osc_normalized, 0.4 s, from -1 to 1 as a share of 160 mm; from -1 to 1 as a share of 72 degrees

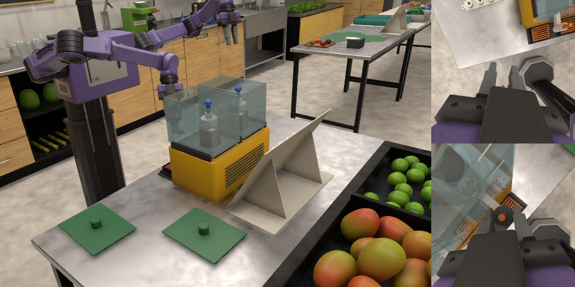R 532 -4 228, 39 -31 -87, -64 -77 0, 36. L 475 429 427, 27 -12 -96, -40 -92 0, 26. Base. Camera 1455 -805 718, -60 66 -45, 76 65 -4

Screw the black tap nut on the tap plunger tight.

[-0.001, -0.002, 0.000, 0.000, 0.002, 0.047, -0.05, 0.000, 0.000, 0.000, 0.000, 0.000, 0.000, 0.46, 0.000, 0.000, 0.000]
